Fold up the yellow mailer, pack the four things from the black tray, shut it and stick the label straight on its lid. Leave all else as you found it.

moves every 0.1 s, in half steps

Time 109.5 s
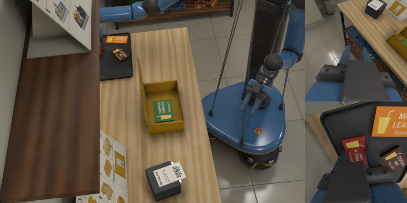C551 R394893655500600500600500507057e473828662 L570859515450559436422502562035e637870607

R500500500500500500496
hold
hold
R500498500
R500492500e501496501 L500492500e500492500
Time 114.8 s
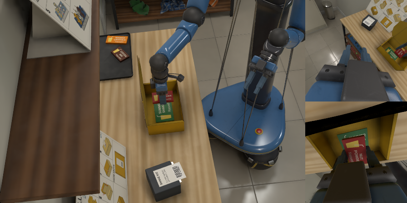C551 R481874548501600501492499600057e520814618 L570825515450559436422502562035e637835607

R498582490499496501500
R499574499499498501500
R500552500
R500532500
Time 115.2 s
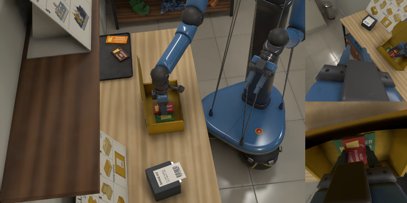C551 R481889547500600500490500599057e519811615 L570824515450559436422502562035e637835607

R501514499
hold
hold
R499498501500500500510
hold
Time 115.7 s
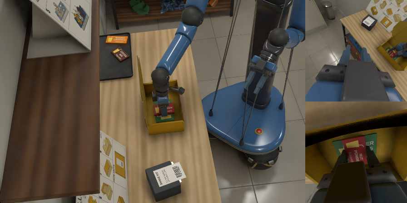C551 R481891547500600500490500599057e519811615 L570824515450559436422502562035e637835607

R500500500
hold
hold
hold
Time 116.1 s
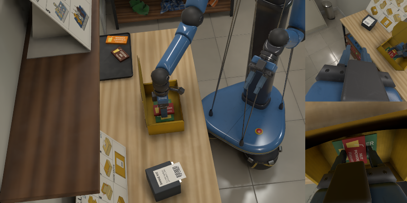C551 R481891547500600500490500600067e519811614 L570824515450559436422502562035e637835607

R500498500
R500472500
R500436500
R500416503
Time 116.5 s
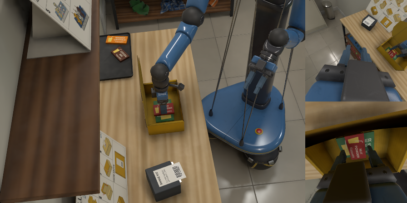C551 R481882547500600500490500599067e520813616 L570824515450559436422502562035e637835607

R502412507
R502428533500502500500
R500450569501504499500
R497472600501504499500
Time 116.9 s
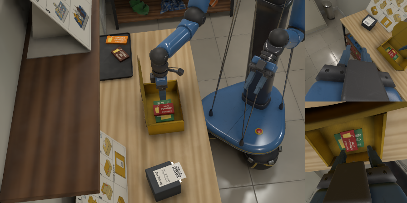C551 R481867557500600499492501600067e522818623 L570825515450559436422501562035e637835607

R497492617500504500500
R499504624499506501500
R499504624499506501500
R495504623500506503500
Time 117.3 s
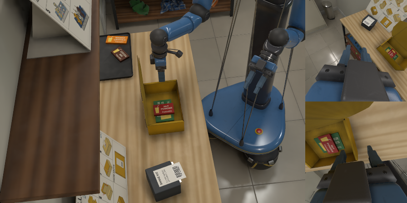C551 R481867584499600497496503600067e529829643 L570824515450559436422502562035e637835607

R485504622500506503500
R465506614501506501500
R442510605503506500500
R426514599504506499500
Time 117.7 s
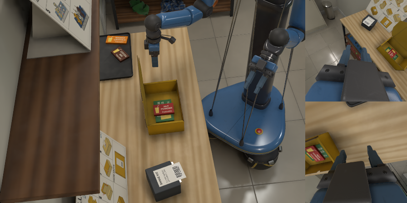C551 R471869608498600497500503600067e534833656 L570824515450558436422501562035e637835607

R421516596504506499500
R419516594503506497500
R422516594504506496500
R421514593504506499500
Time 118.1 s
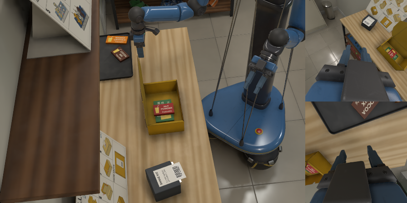C551 R454872629501600499505501600067e527832659 L570824515450559436422502562035e637835607

R419514594
R419516594501504501500
R419516594501506501500
R419514594501506501500
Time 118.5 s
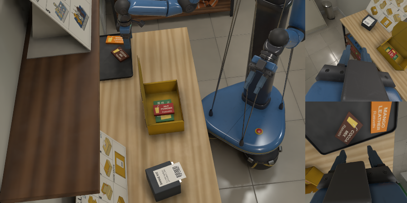C551 R436876649501600499509501600067e515829662 L570824515450559436422502562035e637835607

R419514594501506501500
R421514593501506501500
R426512590501506501500
R447508566
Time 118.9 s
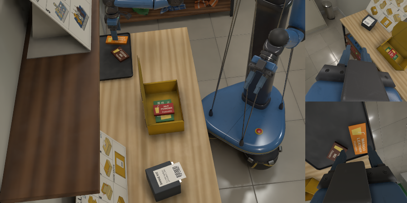C551 R420879669500600500513500599067e501821668 L570824515450559436422502562035e637835607

R476504530500502500500
R493500507
hold
hold
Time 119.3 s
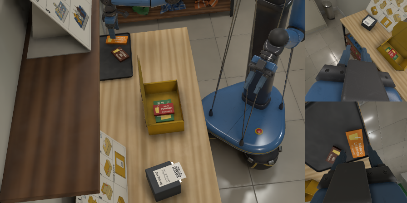C551 R418879671501600500514500599067e497819670 L570824515450559436422502562035e637835607

hold
R507526501500498500497
R511550500
R508550500
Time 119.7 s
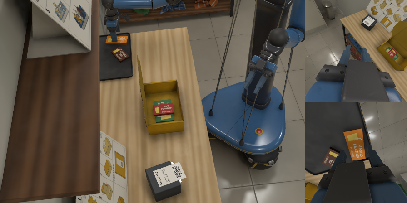C551 R419886671501600500513500599064e498820669 L570824515450559436422502562035e637835607

R503540500
R500532500
R500524500
R500512500
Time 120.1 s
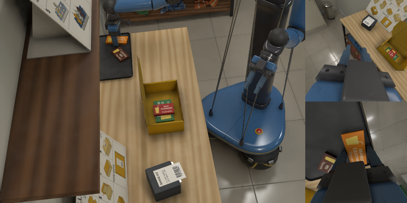C551 R420893671501600500513500599064e498819670 L570824515450559436422502562035e637835607

hold
hold
R500500500501498501496
hold
R501498499500500500500
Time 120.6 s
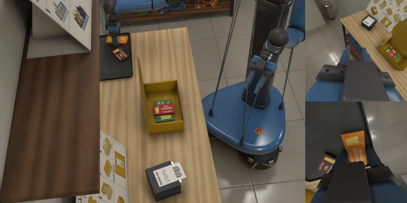C551 R419893671500600500512500599064e498820669 L570824515450559436422502562035e637835607

hold
R500500500500500500496
hold
R500500500500500500496
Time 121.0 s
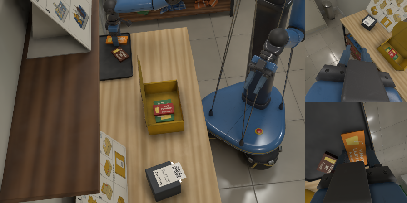C551 R419893671500600500512500599057e498820669 L570824515450559436422502562035e637835607

hold
R501498501500500500496
hold
R500494500
R500474500
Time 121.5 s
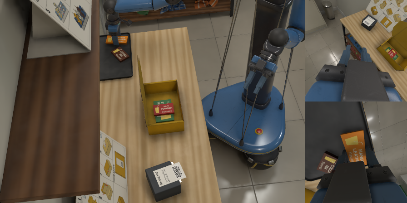C551 R420892671500600500512500599054e498820669 L570824515450559436422502562035e637835607

R504450496
R521442476
R542450451499498499500
R560464430499496499500
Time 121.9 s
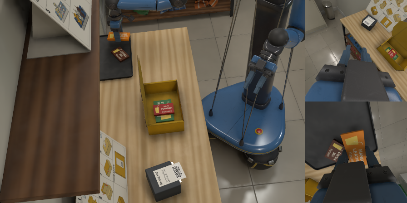C551 R426880663500600500511500599054e504823667 L570824515450559436422502562035e637835607

R572478414500494500500
R577484407500494500500
R575484408500494497500
R577484410500494497500
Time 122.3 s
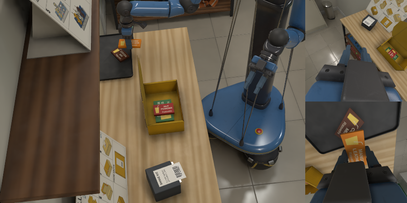C551 R442876643500600500506500600054e518829662 L570824515450559436422502562035e637835607

R577486410499496499500
R577486410499496499500
R577484410499494499500
R577484410499494501500
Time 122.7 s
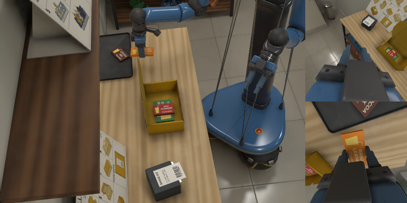C551 R459873623500600500503500600054e528832659 L570824515450559436422502562035e637835607

R578482408497496503500
R577482407496496501500
R574484407496494501500
R562486402497494500500
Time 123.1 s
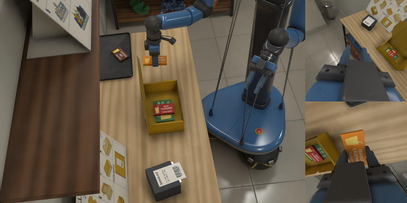C551 R475869603497600498499502600054e534833656 L570824515450559436422502562035e637835607

R551488393499494499500
R532494386500494497500
R514498382501494496500
R505498380501496496500
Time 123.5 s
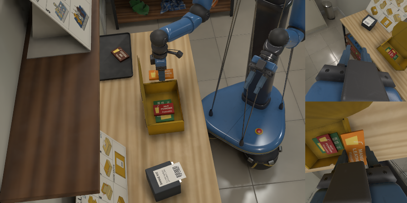C551 R481868578499600499495500600054e529829643 L570824515450559436422502562035e637835607

R503498380501496499500
R501498381500494500500
R501504387499494499500
R502530409
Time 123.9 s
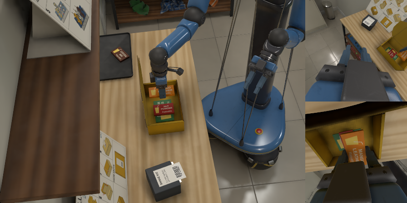C551 R481868555501600501491499600054e522818623 L570824515450559436422502562035e637835607

R501556439499498501500
R501572470
R500576492
R500560500
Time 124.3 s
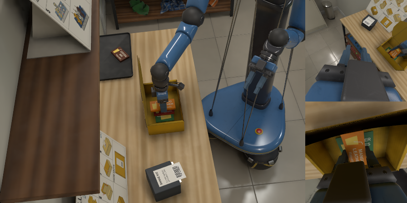C551 R481885547500600501490499600054e520813616 L570824515450559436422502562035e637835607

R500536500
R500516500
hold
hold
R501500501500500500520
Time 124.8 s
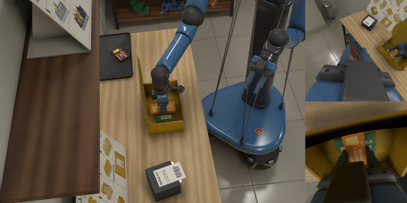C551 R481888547500600500490500600054e519812615 L570824515450559436422502562035e637835607

hold
hold
hold
hold
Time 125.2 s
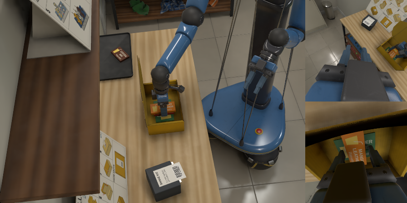C551 R481888547500600500490500600074e519812615 L570824515450559436422502562035e637835607

hold
R500494500
R500462500
R501428501
R500414508500502500500
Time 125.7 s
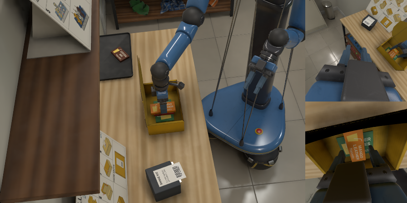C551 R481880547500600500490500600074e520814617 L570824515450559436422502562035e637835607

R500418523500504500500
R499446561501514499500
R497474598501524499500
R497494617500528500500
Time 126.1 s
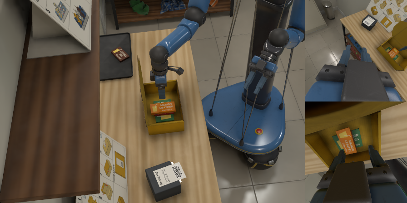C551 R481867560500600500501500600074e523821627 L570825515450559436422501562035e637835607

R497500623499530501500
R497502623499530501500
R496504622497530503500
R485504619499530501500
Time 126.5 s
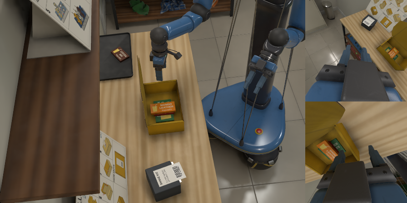C551 R480868587498600497523503597074e531831647 L570824515450559436422502562035e637835607

R468504614500530500500
R442510600501530499500
R419516589504530499500
R408520580504530499500
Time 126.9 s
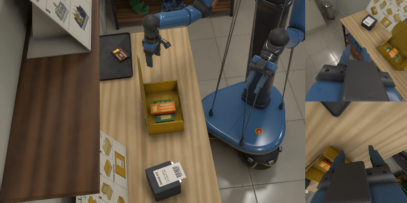C551 R469869609498600498545503589074e532833656 L570824515450558436422501562035e637835607

R406520576504530496500
R405520575503530497500
R402520575503530500500
R402520575501530501500
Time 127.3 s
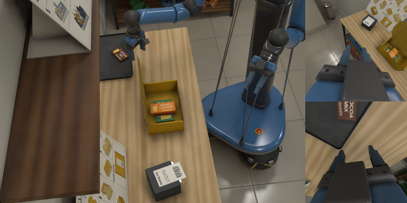C551 R448874625501600500564500577074e520830656 L570824515450559436422502562035e637835607

R403518576501528501500
R406518573501528501500
R413518566500526503500
R444510543500518503500
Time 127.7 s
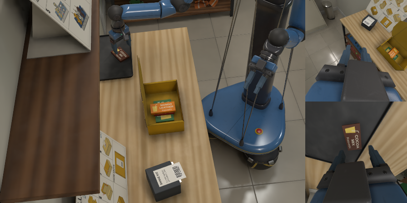C551 R428879641500600499579500562074e506824659 L570824515450559436422502562035e637835607

R478502517
hold
hold
R501500501500500500500
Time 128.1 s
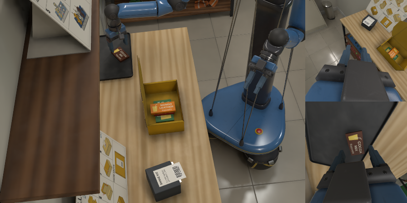C551 R425879643500600500581500559074e503823659 L570824515450559436422502562035e637835607

hold
R499504501500500500497
R500526500500500500497
R503546500
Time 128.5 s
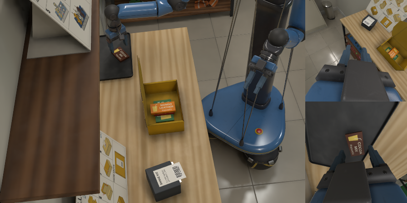C551 R425882644500600500581500559071e503822659 L570824515450559436422502562035e637835607

R503548500
R501540499
R500532500
R500524500
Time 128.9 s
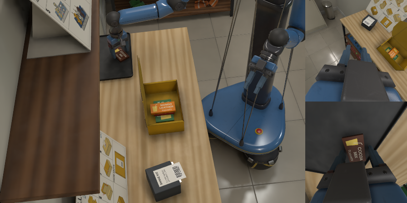C551 R425891643500600500581500559071e503822659 L570824515450559436422502562035e637835607

R500512500500502500500
hold
hold
R501500501
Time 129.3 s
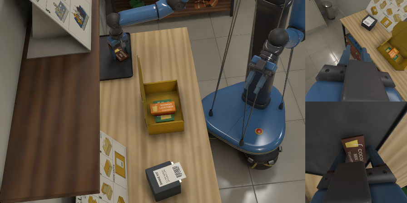C551 R425893643500600500581500559071e503822659 L570824515450559436422502562035e637835607

hold
hold
R500500500500500500496
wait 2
R500498500500500500496
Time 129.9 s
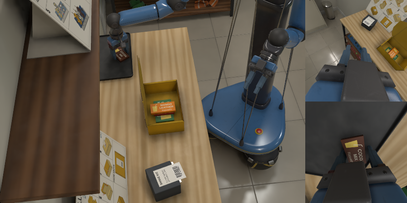C551 R425893643500600500581500559067e503822659 L570824515450559436422502562035e637835607

hold
R500500500500500500496
R500500500
R500500500500500500496
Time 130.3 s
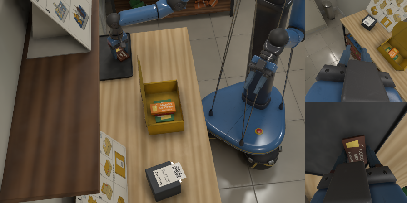C551 R425893643500600500581500559059e503822659 L570824515450559436422502562035e637835607

hold
R500498500500500500496
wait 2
R500486500
R501460499
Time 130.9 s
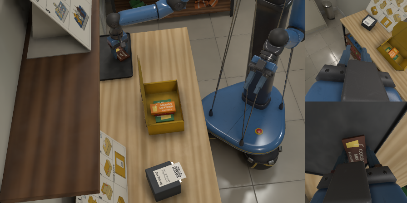C551 R425892643500600500581500559057e503822659 L570824515450559436422502562035e637835607

R515444490500496500500
R538440473500488500500
R562446454500480500500
R581460437501474499500
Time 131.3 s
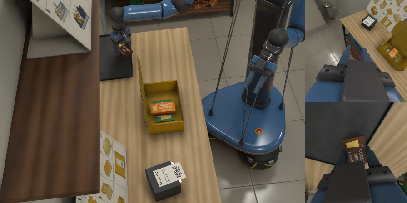C551 R433879638499600500576501565057e510826658 L570824515450559436422502562035e637835607

R591468429501472499500
R592470428499472499500
R592468428497470503500
R591466429496470507500
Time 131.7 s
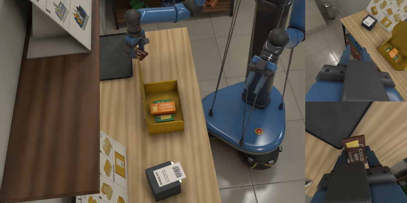C551 R453872622498600499560502580057e524831656 L570824515450559436422502562035e637835607

R592466428493472507500
R592468428493472507500
R585472421494470506500
R577480410496470501500
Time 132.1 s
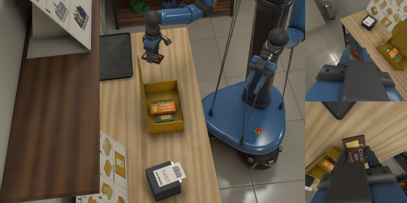C551 R472865605492600494540509591057e535833657 L570824515450559436422502562035e637835607

R557492399499470499500
R531502388503470497500
R514508382506470494500
R505510380508470491500
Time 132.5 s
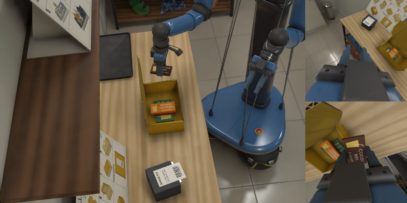C551 R481864582496600495519506598057e530830645 L570824515450559436422502562035e637835607

R503510380508472491500
R503508380506472494500
R503518388501472499500
R502534404500476500500
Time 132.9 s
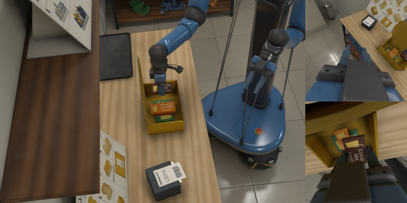C551 R481868556501600500497500600057e522819624 L570824515450559436422502562035e637835607

R501554434499484501500
R501570470
R501568493
R500548500
